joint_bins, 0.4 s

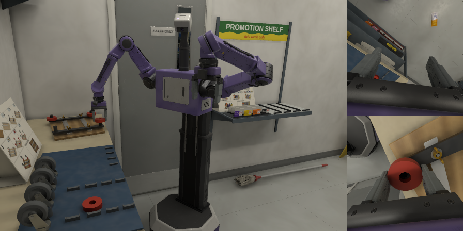R joints 152 11 -33 123 22 -33 90, 359 -447 81, 0 0 -100, 80 -60 0, 64. L joints 152 68 55 98 58 142 151, 437 392 357, 0 0 -100, 0 100 0, 94. Torso joints 778. Base. Camera 1261 874 550, -76 -59 -27, -62 78 2

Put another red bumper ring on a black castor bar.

117 136 132 126 126 142 122 146 128 128 128 128 128 128 128 255 128 128 128 128
